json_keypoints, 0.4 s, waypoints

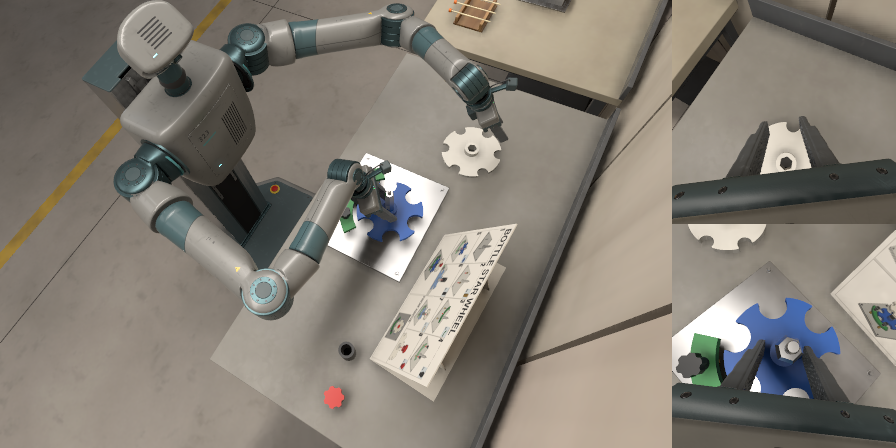R 588 84 73, 32 26 -91, 62 -78 0, 61. L 776 432 121, 40 27 -87, 57 -82 1, 49. Base. Camera 834 -398 1204, -29 30 -91, 87 49 -12
{"right": {"points": [549.3, 53.0, 182.5, 563.0, 116.1, 73.5, 613.5, 52.4, 73.3]}, "left": {"points": [727.5, 399.4, 225.9, 795.8, 403.9, 121.4, 756.4, 460.7, 121.0]}, "base": [0.0, 0.0, 0.000]}

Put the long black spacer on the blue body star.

{"right": {"points": [549.7, 54.0, 190.8, 563.3, 116.0, 81.2, 613.2, 52.0, 81.2]}, "left": {"points": [727.8, 399.4, 225.6, 796.0, 404.0, 121.1, 756.6, 460.7, 120.7]}, "base": [-0.2, 0.0, 0.001]}
